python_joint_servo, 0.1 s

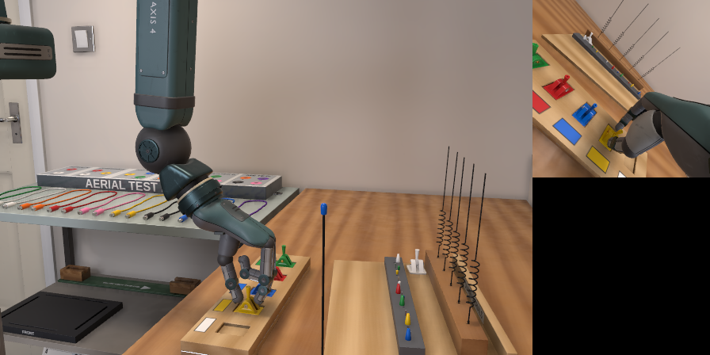R joints 88 71 114 -44 -6, 91 -458 45, -6 -4 -100, 13 -99 4, 7, tips 15 30 124, 16 60 125, 7 44 68. Torso joints 865. Base. Camera -522 -756 342, 90 40 -19, 40 -92 -1
arm.servo_j([1.528, 1.234, 1.998, -0.776, -0.104])
arm.gripper.move(0.007)
arm.move_thumb(0.015, 0.030, 0.124)
arm.move_index(0.016, 0.060, 0.125)
arm.move_middle(0.007, 0.044, 0.068)
torso.move(0.865)
base.move(0.000, 0.000, 0.000)

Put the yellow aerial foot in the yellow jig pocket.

arm.servo_j([1.528, 1.234, 1.998, -0.777, -0.103])
arm.move_thumb(0.015, 0.031, 0.124)
arm.move_index(0.016, 0.062, 0.125)
arm.move_middle(0.007, 0.044, 0.070)
